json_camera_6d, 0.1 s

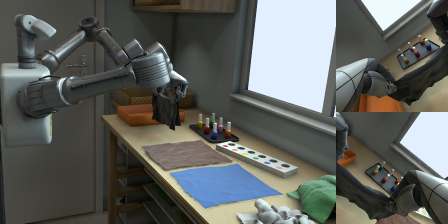R 31 -43 1537, -6 97 25, 89 -6 45, 0, tips 17 43 135, 18 58 136, 7 48 68, -12 47 60. L -63 -88 1694, -6 97 26, -90 6 -44, 0, tips 20 -57 132, 25 -72 135, 7 -72 134, -11 -70 132. Base. Camera 517, 5 -97 -25
{"right": {"position": [0.031, -0.043, 1.537], "rotation": [-0.447, -0.249, 0.859, 0.893, -0.063, 0.446], "gripper": 0.000, "thumb": [0.017, 0.043, 0.135], "index": [0.018, 0.058, 0.136], "middle": [0.007, 0.048, 0.068], "ring": [-0.012, 0.047, 0.060]}, "left": {"position": [-0.063, -0.088, 1.694], "rotation": [0.442, 0.253, -0.861, -0.895, 0.065, -0.441], "gripper": 0.000, "thumb": [0.020, -0.057, 0.132], "index": [0.025, -0.072, 0.135], "middle": [0.007, -0.072, 0.134], "ring": [-0.011, -0.070, 0.132]}, "base": [0.000, 0.000, 0.000]}

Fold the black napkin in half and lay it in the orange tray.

{"right": {"position": [0.031, -0.043, 1.537], "rotation": [-0.447, -0.249, 0.859, 0.893, -0.063, 0.446], "gripper": 0.000, "thumb": [0.019, 0.061, 0.128], "index": [0.021, 0.040, 0.130], "middle": [0.007, 0.048, 0.068], "ring": [-0.011, 0.046, 0.060]}, "left": {"position": [-0.063, -0.088, 1.694], "rotation": [0.442, 0.253, -0.861, -0.895, 0.065, -0.441], "gripper": 0.000, "thumb": [0.020, -0.064, 0.129], "index": [0.024, -0.067, 0.134], "middle": [0.007, -0.072, 0.134], "ring": [-0.011, -0.070, 0.132]}, "base": [0.000, 0.000, 0.000]}
